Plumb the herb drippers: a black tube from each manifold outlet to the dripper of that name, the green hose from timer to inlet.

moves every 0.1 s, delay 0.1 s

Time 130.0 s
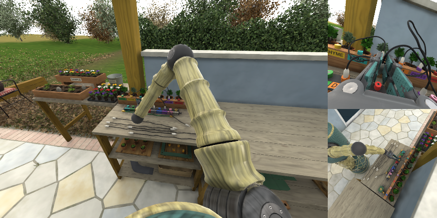C535 R461622459514500599599500486012e517522381 E464535

R500499500
hold
hold
hold
hold
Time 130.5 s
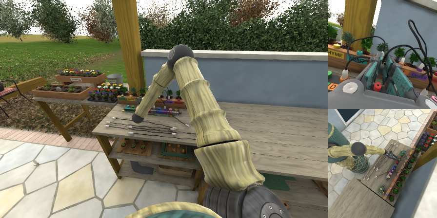C535 R462622459514500599599500486012e518523381 E464535

hold
hold
hold
hold
hold
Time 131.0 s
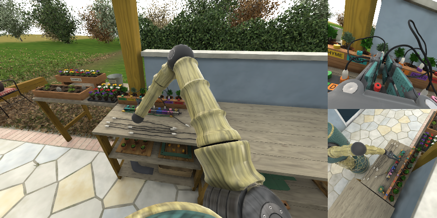C535 R462622459514500599599500486012e518523381 E464535

hold
R504517498
R508531497501500499500e491522508
R507527502e491519506
R502513506e496511504
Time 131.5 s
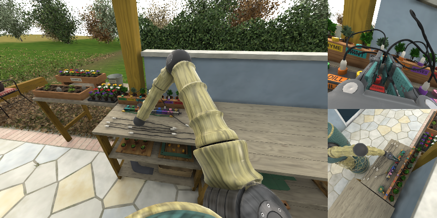C535 R464630459514499599599499486012e516527383 E464535

R502504504e500505502
R503503502
R501503503
R498503503
R498507501
